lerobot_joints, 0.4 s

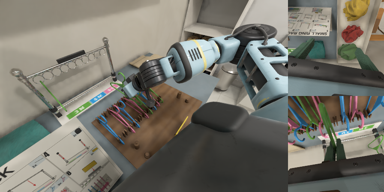R joints 130 57 -109 129 50 -61 72, 525 -208 175, 62 15 -77, -23 97 1, 5. L joints 48 124 11 106 132 -107 21, 314 443 462, 0 0 -100, 0 100 0, 110. Torso joints 377. Base. Head -37 47. Camera 188 -49 539, 54 -41 -73, -61 -80 0
{"right_j1.pos": 129.7, "right_j2.pos": 57.1, "right_j3.pos": -108.7, "right_j4.pos": 129.4, "right_j5.pos": 50.0, "right_j6.pos": -61.1, "right_j7.pos": 72.3, "right_grip.pos": 4, "left_j1.pos": 47.6, "left_j2.pos": 124.2, "left_j3.pos": 11.4, "left_j4.pos": 106.2, "left_j5.pos": 132.1, "left_j6.pos": -107.1, "left_j7.pos": 20.7, "left_grip.pos": 100, "t1.pos": 377.2, "forward.pos": 0.0, "left.pos": 0.0, "turn_left.pos": 0.0, "pan.pos": -37.3, "tilt.pos": 46.9}

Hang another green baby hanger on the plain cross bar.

{"right_j1.pos": 131.7, "right_j2.pos": 42.6, "right_j3.pos": -105.5, "right_j4.pos": 113.7, "right_j5.pos": 58.2, "right_j6.pos": -61.2, "right_j7.pos": 69.2, "right_grip.pos": 0, "left_j1.pos": 47.7, "left_j2.pos": 124.1, "left_j3.pos": 11.3, "left_j4.pos": 106.2, "left_j5.pos": 132.0, "left_j6.pos": -107.2, "left_j7.pos": 20.6, "left_grip.pos": 100, "t1.pos": 376.7, "forward.pos": 0.0, "left.pos": 0.0, "turn_left.pos": 0.0, "pan.pos": -37.3, "tilt.pos": 46.9}
